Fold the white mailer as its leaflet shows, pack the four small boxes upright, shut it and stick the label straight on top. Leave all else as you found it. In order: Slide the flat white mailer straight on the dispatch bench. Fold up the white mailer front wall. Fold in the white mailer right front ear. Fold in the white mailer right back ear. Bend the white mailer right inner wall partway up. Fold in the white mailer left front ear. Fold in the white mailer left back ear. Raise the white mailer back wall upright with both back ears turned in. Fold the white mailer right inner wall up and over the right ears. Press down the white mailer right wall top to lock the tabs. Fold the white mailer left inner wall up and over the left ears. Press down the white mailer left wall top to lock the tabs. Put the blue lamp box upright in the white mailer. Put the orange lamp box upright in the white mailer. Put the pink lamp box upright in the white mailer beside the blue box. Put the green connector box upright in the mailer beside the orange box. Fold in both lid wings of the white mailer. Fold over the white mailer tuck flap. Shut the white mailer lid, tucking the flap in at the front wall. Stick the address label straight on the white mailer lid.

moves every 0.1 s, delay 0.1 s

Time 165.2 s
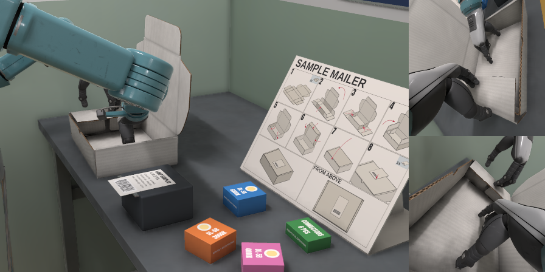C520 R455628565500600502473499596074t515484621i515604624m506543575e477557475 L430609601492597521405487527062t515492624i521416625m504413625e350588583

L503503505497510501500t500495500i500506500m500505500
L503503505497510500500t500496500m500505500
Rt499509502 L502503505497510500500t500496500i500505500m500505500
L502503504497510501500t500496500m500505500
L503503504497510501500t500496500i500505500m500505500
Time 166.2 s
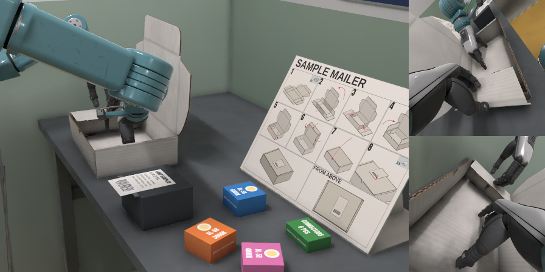C520 R455628565500600502473499596074t515484621i515604624m506543575e477557475 L433610604498599511421492561038t515479624i521425625m504428625e356582591

L504504503497510502500t500496500i500504500m500504500
L503504503498510501500t500496500i500504500m500504500
Rt500509502 L503504503498510502500t500496500i500505500m500504500
L504504502497510502500t500496500m500504500
L504505502497510502500t500496500i500505500m500504500
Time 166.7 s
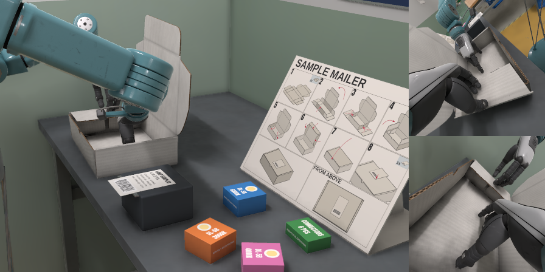C520 R455628565500600501473499596074t515485621i515604624m506543575e477557475 L434610604498600506434494575027t515474624i521428626m504434625e361578594

L505509501496510504500t499496500i500506500m500504500
L506514499495509506500t498495500i500505500m500504500
L504518499494505504500i500506500m500504501
L502522499495502500500t498494500i500506500m500504501
L500525499496501499500t498497499i500506500m500504501
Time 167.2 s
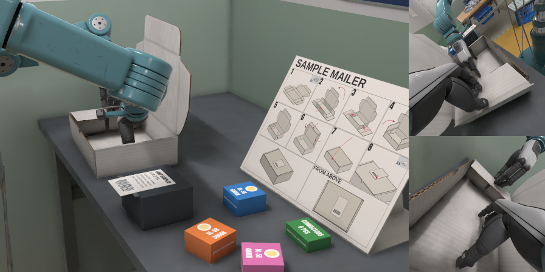C520 R455628564500600501472499596074t515485621i515604624m506543575e477557475 L436610604493600499446497584020t517474625i521435626m504442625e369572596

L500529499496500500500i500507500m500504501
R502502502500500500500 L503503503500500500500i500507499m500504500
Ri502486503 L502503503500500501500t497495499i500508499m500504500
Ri502487503 Li500507499
R502505497499500500500 Li500505500
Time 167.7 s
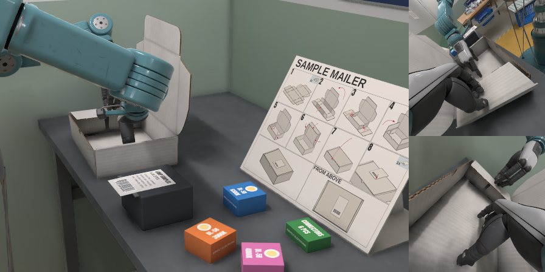C520 R456628566500600502472498596067t515489622i516599625m506543575e477557475 L438610605494600498447499585011t517473625i521445625m504449625e370572596

Lt499495499i500501499m500499500
R501505498t501504501i500493501 Lt500491499i500502499m500501500
Ri499493501 Lt501481495i499508496m500504498
Lt502473490i499514493m500508496
Rt500502500 L500503500500500500500t502477490i499514493m500507497
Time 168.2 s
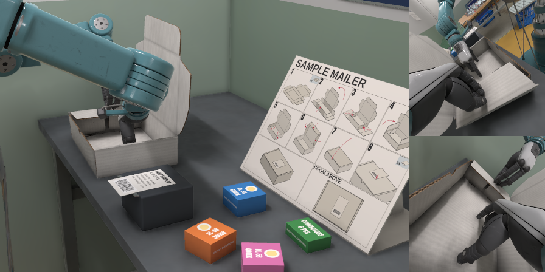C520 R456628565500600502472498596064t515491623i517597626m506543575e477557475 L437610605495600497447500585000t516464623i521451624m505452623e370572596

Rt501502500
Ri499493501 Lt503481492i496512495m501504498
Lt501502503i501498502m500494503
Rt501502501 L501502500t501501503
L501505500t501504502i500491501m500492501
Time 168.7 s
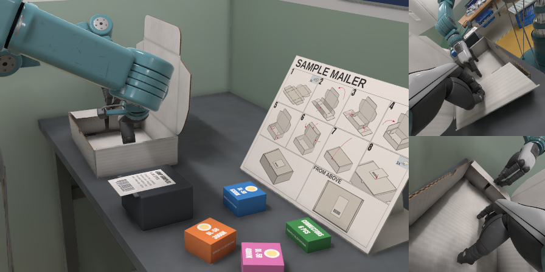C520 R456628565500600502472498596064t515491623i516597626m506543575e477557475 L437610605495600497447500585000t515460622i522452624m504454623e369572596

L501518499502500502500t501509501i500490500m500487501
Rt502502500 L501533499504500503500t500510500i500485500m500487500
L500547498504500504500t499512501i500485501m500485501
R502502502500500500500 L502502502499500500500t497510502i500488502m500490502
L502501503498500500500t496511504i500490503
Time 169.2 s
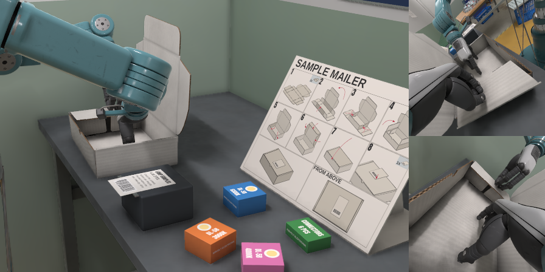C520 R455628565501600502472498596061t515493623i515594626m506543575e477557475 L438611605494600502447496585004t518461621i521444622m504442622e371571596

R502502502 L501501502t495512505i500490504m500495503
Lm500496503
Lt498500501i500497502m500499503
Ri500500501 Lt499498499i500498500m500497501
Ri500501500 Lt501486495i500509497m500503499
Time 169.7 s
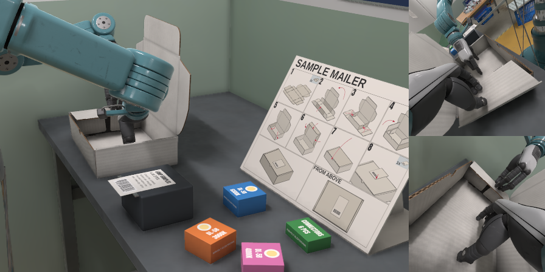C520 R456627566500600503472497596060t517493623i516591627m506543575e477557475 L439610605494600500447497585019t515470625i521435626m504436625e371571596

Rt499499501i500503499 Lt502476491i499517494m500507497
Rt499497500i500504498 Lt503475490i499518494m500509497
R501502499499500500500i499508498 Lt502485493
Rt498496498i499511496 Lt502489495
Rt498495498i499513496 Lt502491496i500509497m500500501
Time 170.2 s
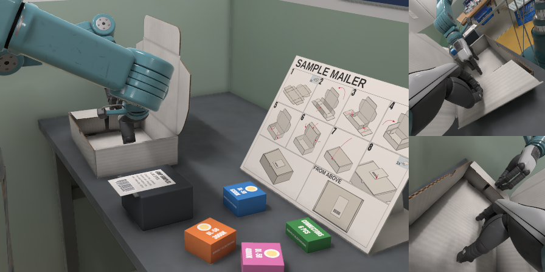C520 R456627566500600502472498596061t516492624i516591628m506543575e477557475 L439610605495600500447498585000t515453620i520445623m504444622e371571596

Ri500515495 Lt502494497i500507497
Rt500498500i500515495 Lt500513505i501495503m500496503
Ri500514495
R500501500i500508497 Lm500495503
Rt501501501i500502500 Lt500506502i500495502m500495503
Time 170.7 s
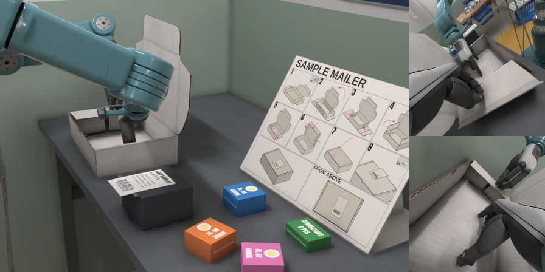C520 R456628565500600502472498596072t515487622i515605624m506543575e477557475 L439610606495600500447497585002t515461623i521444624m504443624e371571596

Ri500498501 Lt500506501i500495502
Li500495502m499495503
Lt500505500i501494501
Lt500503500m499495502
R500502500 Lt500499500
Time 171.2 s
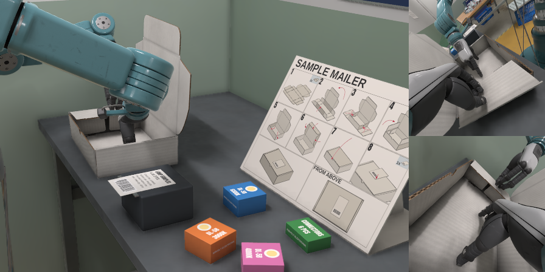C520 R456628565500600502472498596071t515488623i515606624m506543575e477557475 L439610605495600500447497585010t515467624i521442625m504442625e371571596

R500507500 L500499499501499502500i500495501m500494503
R501513500t501499499 L501494499503498504500t500498500i500496501
R501513499 L501494500i500500501
Rt501503501 L501498500i500503500
Rt503504502 L501501500500500501500m500498500
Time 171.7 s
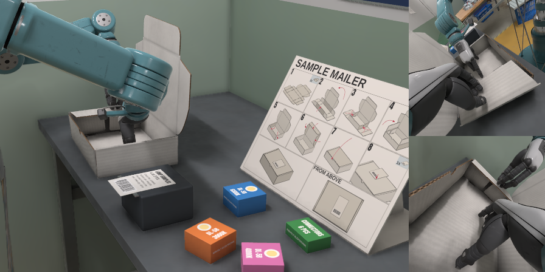C520 R456628566501600502472499596075t515484621i515605624m506543575e477557476 L439608605492600502446494584014t515466624i521437626m504438627e371570596

Rt503505502i500501500 L501501500i500502499m500499500
Rt501506501 Li500501499
Rt501507501i500502499 Lm501500500
Rt502507502
Rt503508502
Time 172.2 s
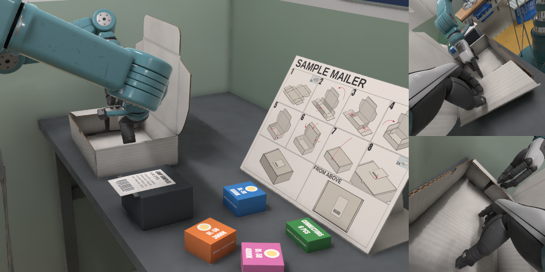C520 R456628566501600501472499596074t515485621i515605624m506543575e477557476 L439608605491600502446493584012t515466624i521440625m504438626e372570596

Rt504509502 Lt500504500i500496500m500496500
Rt502510502 Lt500510500i500490500m499489499
Lt500514500i500486500m499484499
Rt501508501 Lt500517500i500483500m499479499
Rt501506501 Lt500513500i500484500m500480499
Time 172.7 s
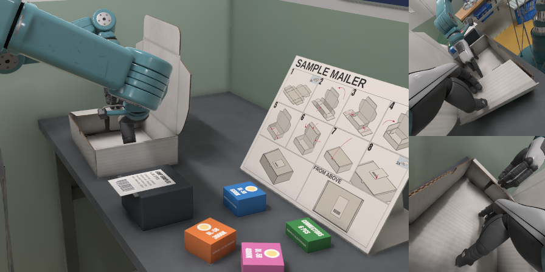C520 R456628566501600501472500596073t516486622i515606624m506543575e477557476 L439608605491600502446493584029t515475625i521432625m504430625e372570596

Li500488500m500484499
Li500497500m500490499
Rt500506501 Li500502500m500496500
Lm500500501
L501501501498500499500m500501501
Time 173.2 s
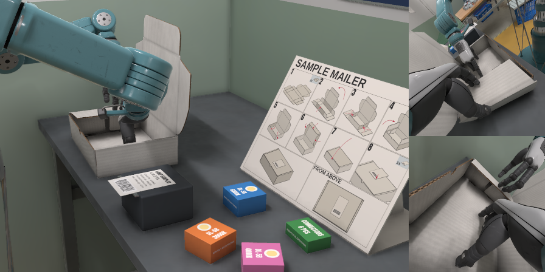C520 R456628566501600501472500596074t516486622i515605624m506543575e477557476 L439608605491600502446493584060t515488625i521417625m504409623e372570596

L501501501497500498500m500504501
Lm500505501
L500502501499500500500m500506501
Lm501505501
Lm501504501
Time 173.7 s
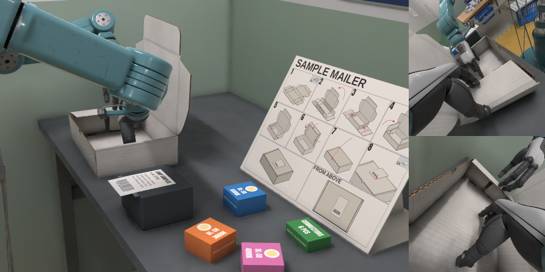C520 R456628566501600501472500596074t516486621i515605624m506543575e477557476 L439608605493600499446497584057t515488625i521418625m504415625e371570596

L501501501m501503501
Rt500507501
Ri501501499 Lm500502500
Rt499507501
hold
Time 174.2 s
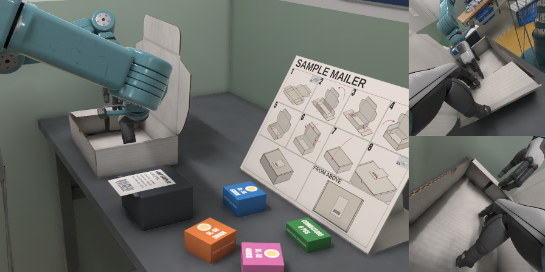C520 R456628566501600501472500596074t516486621i515606624m506543575e477557476 L439608605493600499446497584054t515488625i521418625m505419626e371570596

Ri500501499
Lm499499500
Ri500501499
Ri500501499
hold
Ri500502498 Lm500499501
Lm500498501
Ri500503498
Rt499507501i500503498
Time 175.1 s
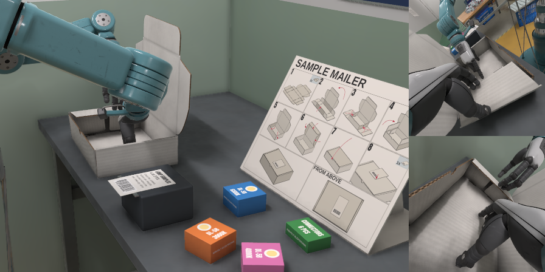C520 R456628566501600501472500596074t515486621i515606624m506543575e477557476 L439608605493600499446497584054t515488625i521418625m504419626e371570596

Ri500504498
Lm500498500
Ri500504498
Ri500504498
Ri500504498 Lm500499499
Ri500504498
Rt498507501
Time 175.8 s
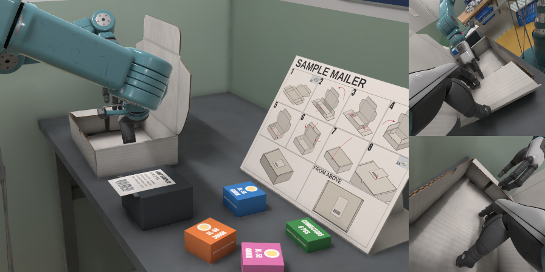C520 R456628566501600500472500596074t515487621i515607623m506543575e477557476 L439608605493600499446497584055t515488625i521418625m504418625e371570596

hold
Ri500504497
Lm501499501
Ri500505497
Ri500505497 Lm500500501
hold
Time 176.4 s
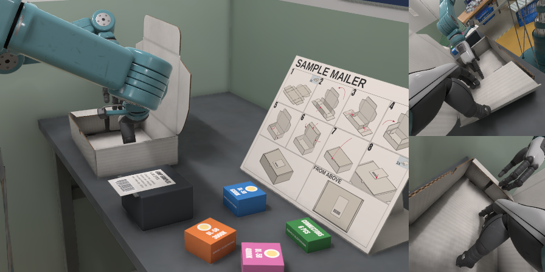C520 R456628566501600500472500596074t515487621i515607623m506543575e477557476 L439608605493600499446497584055t515488625i521418625m504418625e371570596

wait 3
Rt498507502
hold
hold
Ri501505497
Lm500501500
Ri501506497
hold
Rt499507501
hold
Rt499506501
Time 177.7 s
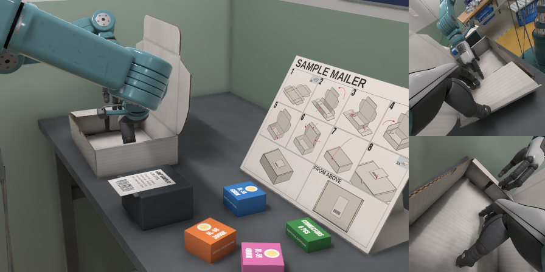C520 R456628566501600500472500596074t515487622i516607623m506543575e477557477 L439608605493600499446497584054t515488625i521418625m504419625e371570596

hold
Lm500499500
hold
Ri500506497
hold
Rt498506501
Lt500503500
Lt498514500
hold
Lt498512499
hold
Lt499503500
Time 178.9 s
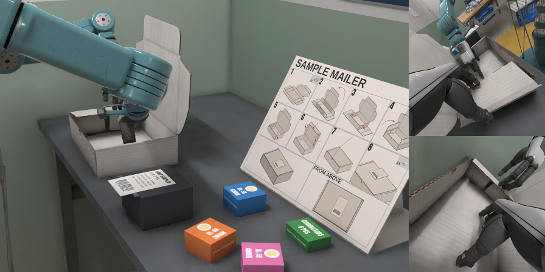C520 R456628566501600500472500596074t515487622i515607623m506543575e477557477 L439608605493600499446497584069t513503624i521418625m504419625e371570596

hold
hold
hold
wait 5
L500504502494500495500
L499506503488500490500
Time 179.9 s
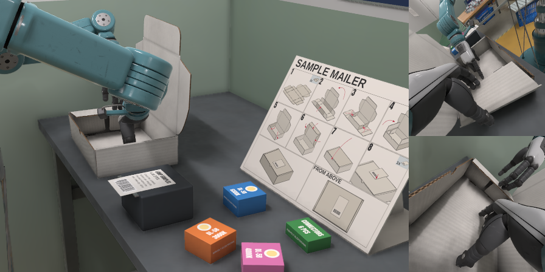C520 R456628566501600500472500596074t515487622i515607623m506543575e477557477 L439608605493600499446497584071t512505625i521418625m504419625e371570596

L498508504485500489500
L499508503485500491500
L500506502490500494500
hold
hold
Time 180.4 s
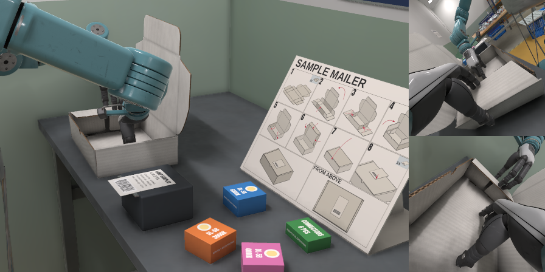C520 R456628566501600500472500596074t515487622i515608623m506543575e477557477 L438610605509597477448525582071t512505625i521418625m504419625e369572596

hold
Ri499505497
L501502501
Ri500505497
Ri500505497 L501502502
Ri500505497
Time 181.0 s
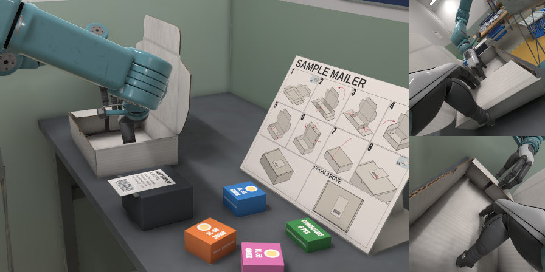C520 R456628566501600500472500596074t515487622i515607623m506543575e477557477 L438610605510597477448525582071t512505625i521418625m504418625e369572596

Ri500505497
Ri500505497
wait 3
Ri501505497
Ri501505497
Ri501505497
hold
Ri500505497
Ri500505497
Ri500505497
hold
hold
Rt499506501
Lt502489500
Lt502485501
Lt502486500
Lt502487499
Lt503486498
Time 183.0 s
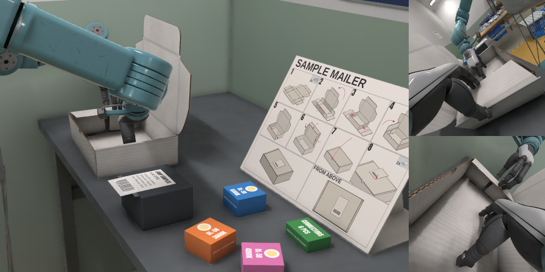C520 R456628566501600500472500596074t515487622i515607623m506543575e477557477 L438610606510597477448525582059t514492625i521418625m504418625e369572596

L501501500t503485498
Lt503485497
Lt503487498
Lt502493499
Lt501498501
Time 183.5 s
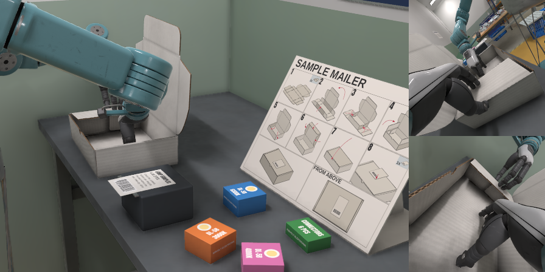C520 R456628566501600500472500596074t515487621i515607623m506543575e477557476 L438611606510597477448525582045t517478623i521418625m504417625e369572596

hold
hold
Ri501505497 Lt499506500
Ri501505497 Lt499510500
Ri501505497 Lt498512499
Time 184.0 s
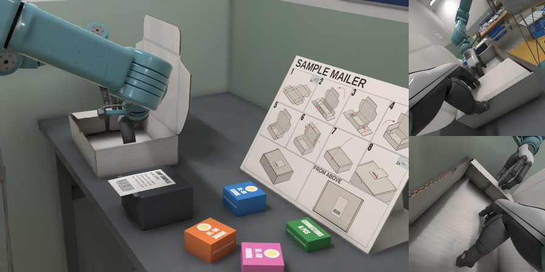C520 R456628566501600500472500596074t515487621i515607623m506543575e477557476 L438610605510597477448525582047t516480624i521418625m504418625e369572596

Ri500505497 Lt500504500
Lt501497500
Lt501494500
hold
hold
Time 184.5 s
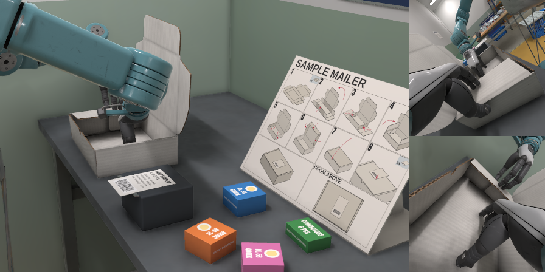C520 R456628566501600500472500596074t515487621i515607623m506543575e477557477 L438610605510597477448525582052t516485624i521418625m504419625e369572596

hold
hold
hold
hold
hold
Ri500506497
hold
hold
hold
Ri500505497
Ri500505497
Ri500505497
Ri500505497
Ri500505497
Ri500505497
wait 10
Ri501505497
hold
hold
Ri500505497
Ri500505497
Ri500505497
Ri500505497
Ri500505497
Ri500505497
Ri500505497
Ri500505497
hold
hold
L500506501500501502500
L500511501501501504500
L500513501504500504500
L501514500507500505500
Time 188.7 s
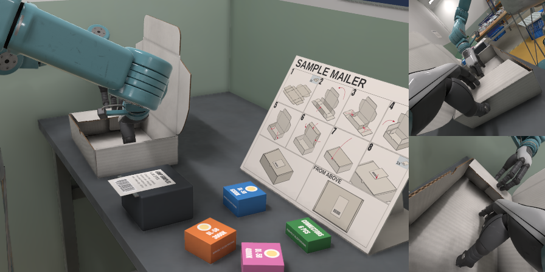C520 R456628566501600500472500596074t515487621i515607623m506543575e477557477 L438612605507597477448523582051t516484624i521418625m504418625e370571596

L500515498508500505500
L500514498508500505500
L500513498507500505500
L500512499506500504500
L500509500504500503500
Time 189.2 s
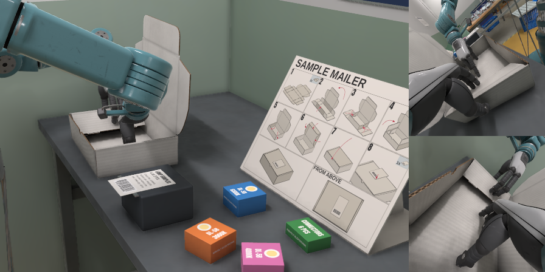C520 R456628566501600500472500596074t515487621i515607623m506543575e477557477 L438618605499600490446508584051t516484624i521418625m504417625e370573595

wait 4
Ri501505497
hold
hold
hold
Ri500505497
Ri500505497
Ri500505497
Ri500505497
Ri500505497
hold
hold
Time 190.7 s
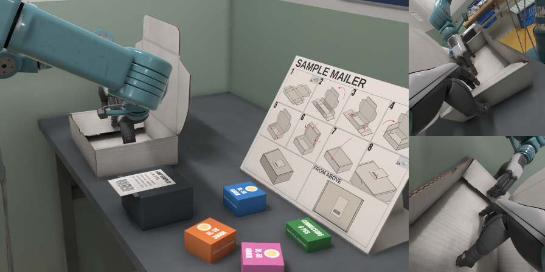C520 R456628566501600500472500596074t515487621i515607623m506543575e477557477 L437620605497600494446504584051t516484624i521418625m504417625e370573594

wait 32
Ri500505497
hold
L499502500t499496500i500505500m500500501
L497503499501500501500m500500501
L496503499502500502500i500505500m500501500
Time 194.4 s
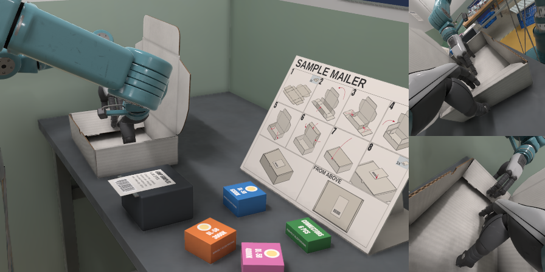C520 R456628566501600500472500596074t515487621i515607623m506543575e477557477 L437620604497600494446504584048t516482624i521421625m504416626e370573594

Ri501504498 L497504500502500502500t500497500i500499500m500501499
L499504501502500502500
Ri500505497 L499505502502500502500t500497500
Ri500505497 L499506502502500502500
Ri500505497 L499507503502500502500t500497500m500500501
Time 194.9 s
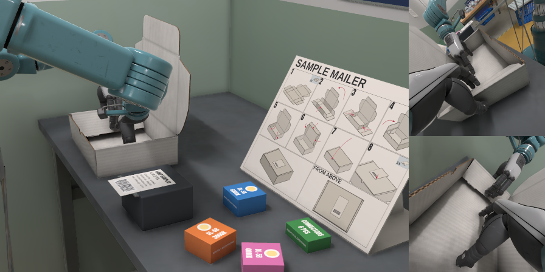C520 R456628566501600500472500596074t515487621i515607623m506543575e477557477 L436621604494600498446499584045t515478624i521420625m504416625e368574594

L499507503502500502500
L500506503502500502500t500498500
L499506503t500498500
L499506503502500501500
Ri500505497 L499506503502500501500t499498500
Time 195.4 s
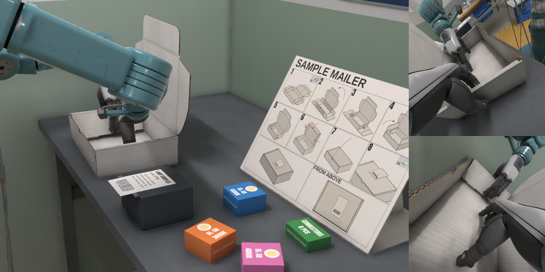C520 R456628566501600500472500596074t515487621i515607623m506543575e477557477 L435623606492600501446495584042t516475624i521420625m504416626e369574594

Ri500505497 L499506504t499498500
Ri500505497 L499505504t500498500
Ri500505497 L499504504498500499500t500498500
Ri500505497 L499503505495500497500t500498500
Ri500505497 L498503505492500496500t500498500
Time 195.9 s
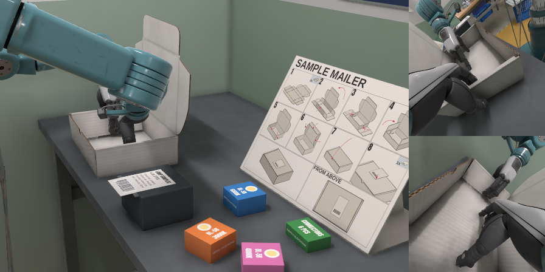C520 R456628566501600500472500596074t515487621i515607623m506543575e477557477 L435625607493600500446496584039t515472624i521420625m504416626e368574594

Ri500505497 L498502505490500494500t500498500
L499502505489500493500t500498500i500501500m500501499
L500501504491500495500t500498500i500501500
L500500502495500497500i500501500m500501499
Lt500498500i500501500
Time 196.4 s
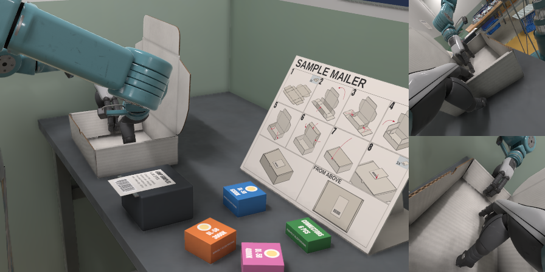C520 R456628566501600500472500596074t515487621i515607623m506543575e477557477 L434625608502599484447515583038t515469624i521417625m504415625e369572595

Li500501500m500501500
Lt500503500i500501500m500501500
Lt501493497i500508499m500505499
Lt502482493i499516498m500509499
Lt502476490i499520497m500511498
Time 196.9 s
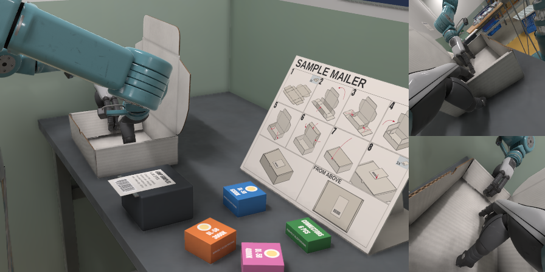C520 R456628566501600500472500596074t515487621i515607623m506543575e477557477 L434625607503599483447516583033t516465623i521418625m504415625e369573595

Lt502481492
Lt502481492i500514497m500506499
hold
Li500514497
Lt502480492i500515497m500506499
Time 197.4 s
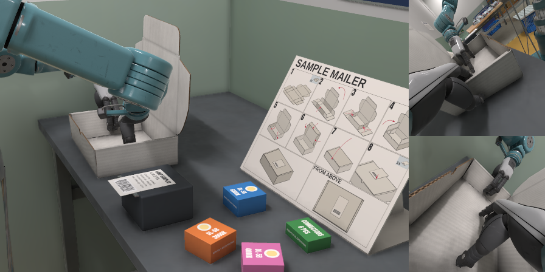C520 R456628566501600500472500596074t515487621i515607623m506543575e477557477 L434625608503599483447516583022t516461622i521425625m504422624e369573596

hold
Lt503479491
hold
Ri501505497
hold
hold
hold
Ri500505497
Ri500505497
Ri500505497
Ri500505497
Ri500505497
Ri500505497
Ri500505497
Ri500505497
Ri500505497
Ri500505497
Ri500505497
Ri500505497
Ri500505497
Ri500505497
Ri500505497
Ri500505497
Ri500505497
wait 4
L503500499505500504500
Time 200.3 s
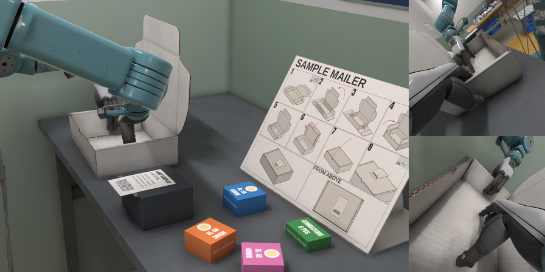C520 R456628566501600500472500596074t515487621i515607623m506543575e477557476 L434625608503599484447516583021t516460622i521426625m504423624e369572596

L503500497511500507500t501485494i499511498m500504499
L503500496514500509500t501489497i499508499m500502500
L503501497513500509500t501491497i500505499m500501500
L503502499509500505500t501492498i500503500m500499501
Lt500495498i501500500m500497501
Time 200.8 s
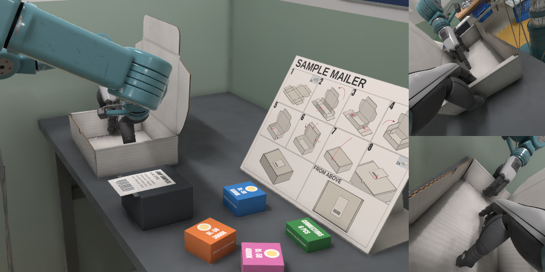C520 R456628566501600500472500596074t515487621i515607623m506543575e477557477 L435625607491600502446493584023t516463624i521427625m504424624e369574595

Ri501505497 Lt500497499i500498501
Ri501505497 L501502501500499501500t499499499i500498500
Li500498500
Lt500495499i500501500m500501500
Lt500491498i500503500m500502500
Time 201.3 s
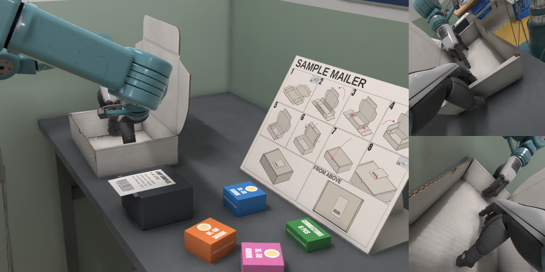C520 R456628566501600500472500596074t515487621i515607623m506543575e477557477 L435625607490599503446492584027t516465624i521424625m504421625e369574594

Ri500505497 Lt501487496i499506500m500504500
hold
Lt500492497i500504499
L501502500t501488496i500505499
Lt502479492i500511498m500506499
L501503500t503474488i499515497m500508498
hold
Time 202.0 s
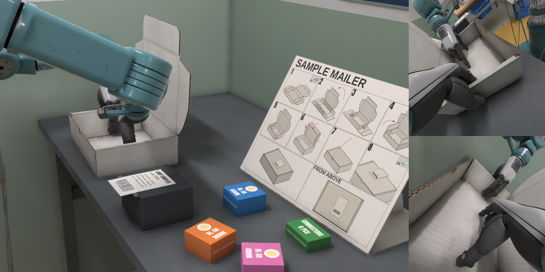C520 R456628566501600500472500596074t515487621i515607623m506543575e477557477 L435625607490599504446492584023t516463624i521426625m504423625e368574594

L501503500t503474488i499515497m500508498
L501503501499500500500
L501503501498500500500
L500503501497500499500
L500503501496500497500
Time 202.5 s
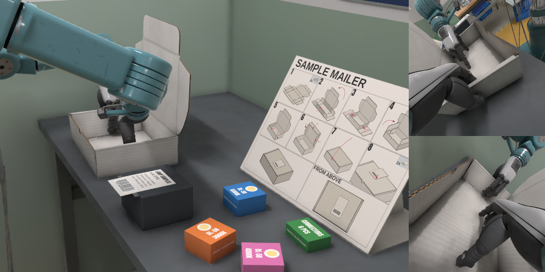C520 R456628566501600500472500596074t515487621i515607623m506543575e477557477 L435625607491600501446494584022t515462623i521427625m504423625e369574594

L500503501494500496500
L500502502491500495500
L500502502489500493500
Ri501505497 L501501501489500493500
Ri501505497 L501501500
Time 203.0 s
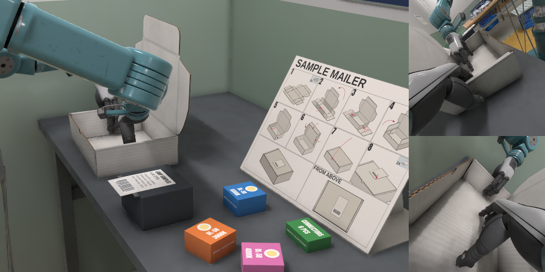C520 R456628566501600500472500596074t515487621i515607623m506543575e477557477 L434625608501599487446511583020t515460622i521426625m504423625e368573595

Lt503478490i500516496m501509498
hold
Ri500505497
Ri500505497
Ri500505497
